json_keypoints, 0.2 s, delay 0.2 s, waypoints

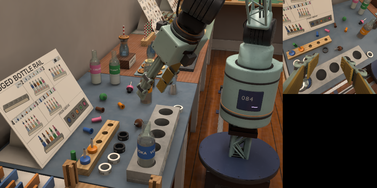R 823 -374 240, -27 -42 -86, -83 56 -1, 74. Base. Camera 1703 -175 665, -87 -23 -44, -26 97 0
{"arm": {"points": [855.5, -323.4, 343.6, 861.5, -400.6, 240.6, 783.8, -347.9, 239.4]}, "base": [0.0, 0.0, 0.000]}

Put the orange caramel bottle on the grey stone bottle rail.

{"arm": {"points": [763.5, -365.6, 352.4, 773.5, -429.9, 241.2, 699.2, -372.7, 241.0]}, "base": [-0.4, 0.0, 0.000]}
